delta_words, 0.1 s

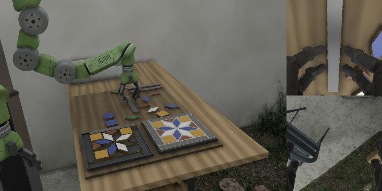R -379 493 569, 0 100 0, 49 0 87, 126, tips 18 -74 147, 18 74 147, -18 74 147, -18 -74 147. L -95 578 1261, 0 100 0, 95 0 30, 29, tips 19 22 147, 18 -22 147, -18 -22 147, -18 22 146. Base. Camera 630, -2 41 91, 100 5 0

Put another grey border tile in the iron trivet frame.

R right 0 L down 3 tipaway 0t500499500i500500500m500500500r500500500 B500500500
